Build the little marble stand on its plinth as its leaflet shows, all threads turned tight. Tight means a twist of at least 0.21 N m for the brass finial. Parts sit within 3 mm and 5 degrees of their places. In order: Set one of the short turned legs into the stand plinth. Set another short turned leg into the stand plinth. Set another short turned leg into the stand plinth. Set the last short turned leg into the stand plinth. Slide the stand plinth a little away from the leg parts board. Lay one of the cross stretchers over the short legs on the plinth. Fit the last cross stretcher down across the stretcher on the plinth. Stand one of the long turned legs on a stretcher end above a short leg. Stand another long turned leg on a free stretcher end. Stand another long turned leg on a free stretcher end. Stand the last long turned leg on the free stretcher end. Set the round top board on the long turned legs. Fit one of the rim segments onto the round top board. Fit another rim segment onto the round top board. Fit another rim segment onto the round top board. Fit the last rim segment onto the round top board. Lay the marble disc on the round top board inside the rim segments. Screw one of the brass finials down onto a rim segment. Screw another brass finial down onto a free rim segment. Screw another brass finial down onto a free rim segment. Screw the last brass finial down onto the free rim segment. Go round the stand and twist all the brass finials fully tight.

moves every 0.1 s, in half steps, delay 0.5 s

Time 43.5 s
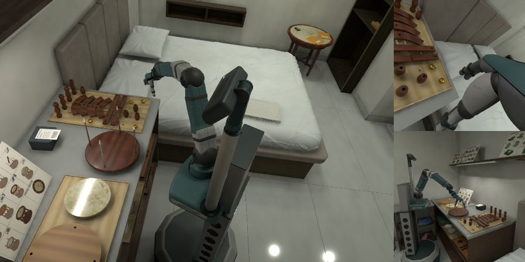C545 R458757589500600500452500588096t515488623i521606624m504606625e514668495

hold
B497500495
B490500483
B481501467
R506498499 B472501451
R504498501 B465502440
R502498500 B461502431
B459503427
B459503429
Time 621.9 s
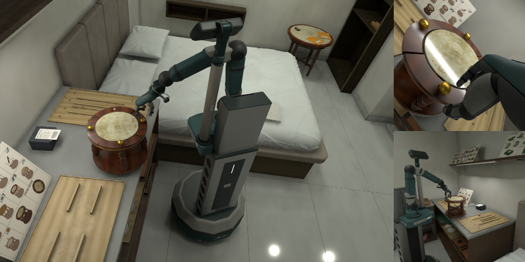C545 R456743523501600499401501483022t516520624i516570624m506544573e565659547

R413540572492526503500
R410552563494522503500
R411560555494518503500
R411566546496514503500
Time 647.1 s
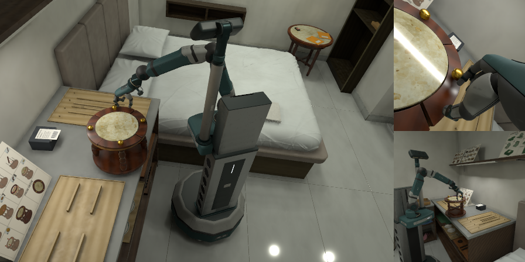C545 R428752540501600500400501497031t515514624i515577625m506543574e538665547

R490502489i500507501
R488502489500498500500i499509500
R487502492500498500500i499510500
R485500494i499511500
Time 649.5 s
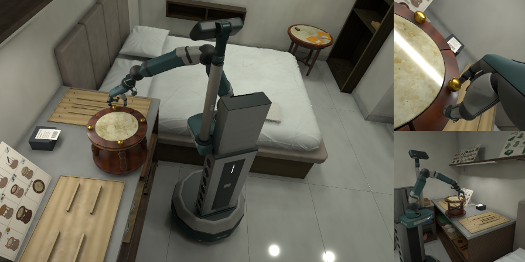C545 R421752540502600500400502497034t515514624i515583625m506543574e531667547

R514500498
R512500496i501501500
R512500496i500502500
R511500494i500504500
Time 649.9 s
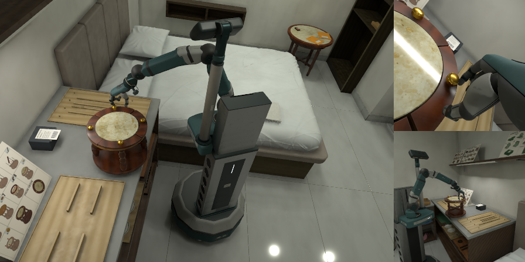C545 R423752542502600500400502498030t515514624i515576625m506543574e533666547

R509500493500498500500i500504501
R507500491i500504501
R507500489500498500500i500504501
R506500487i500504500
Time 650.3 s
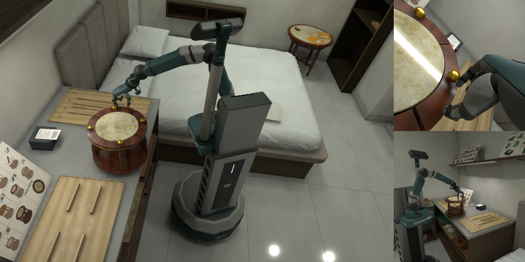C545 R426752542502600500400502498029t515514624i515573625m506543574e536665547

R504500485500496500500i501504500
R502500484i501504500
R498500484i501505500
R496500484500498500500i501506500
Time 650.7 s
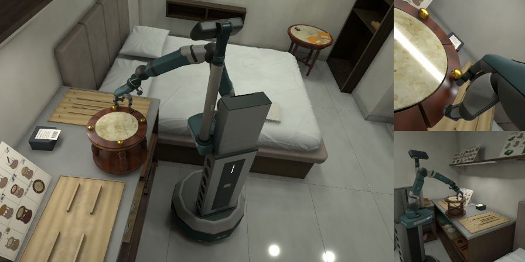C545 R427752541501600500400501498030t515514624i515577626m506543574e537665547

R494502485500496500500
R492502485i501508500
R488502487i500508500
R486502490500498500500i500509500
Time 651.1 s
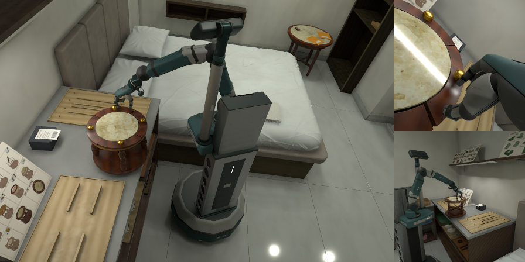C545 R429752538501600500400501496030t515515624i515577625m506543574e538665547

R487500492i499511500
R485500496i499513501
R484500498i498513501
R484500502500500500500i497512500
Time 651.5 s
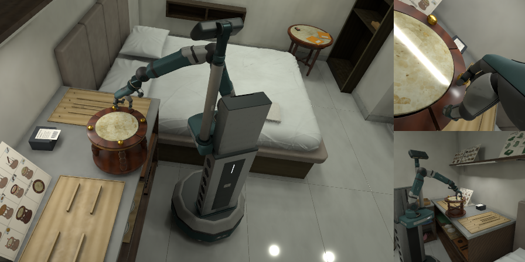C545 R428752536501600500400501494030t515515624i516575625m506543574e537665546

R485500506
R487500508500502500500i497505499
R487500510i498501500
R489500512i499497500
